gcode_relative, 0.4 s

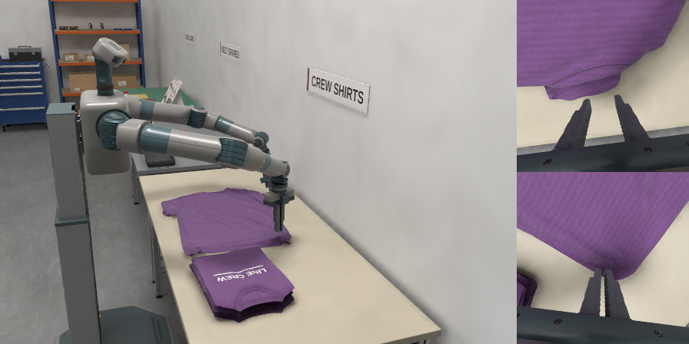R 689 -291 871, 2 -2 -100, 94 33 1, 7. L 821 182 867, 21 0 -98, 0 100 0, 44. Base. Camera 14 -1979 1750, 31 89 -33, 95 -32 1

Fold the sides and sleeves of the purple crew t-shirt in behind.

T1 G91 G1 X-6.4 Y0.4 Z-16.0 A0.8 B0.9 C-13.2 S8.8
T2 G91 G1 X0.5 Y-0.6 Z-3.7 A-0.7 B0.1 C0.0 S40.5
